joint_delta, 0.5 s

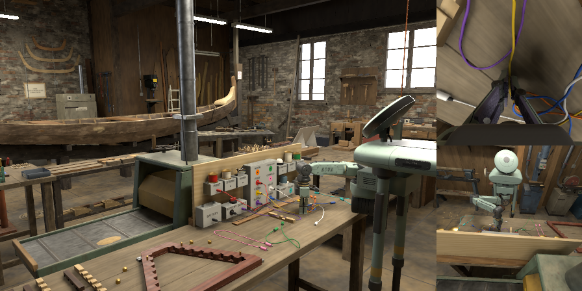R joints 73 100 -77 129 106 -93 15, 582 -40 23, 0 0 -100, 68 -73 0, 3. Torso joints 588. Base. Camera -392 1554 698, 71 -68 -16, -70 -72 -2

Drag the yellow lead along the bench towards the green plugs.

R424546543467560486558497 T499 B500500500
